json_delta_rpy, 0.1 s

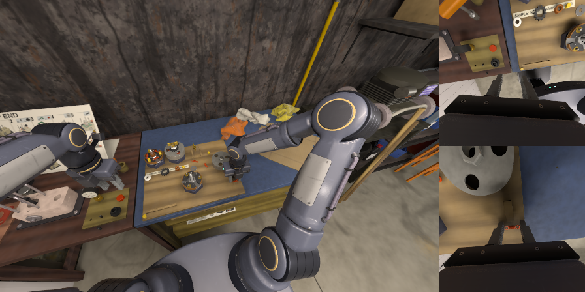R 383 -189 28, 0 0 -100, -5 -100 0, 34. L 373 255 204, 0 0 -100, -26 -97 0, 40. Base. Camera 48 -21 666, 65 -18 -74, -27 -96 0

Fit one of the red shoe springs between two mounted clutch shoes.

{"right": {"position": {"x": 1.3, "y": 3.6, "z": 8.1}, "rotation": {"roll": 0.0, "pitch": 0.2, "yaw": -0.5}, "grip": 0.26}}
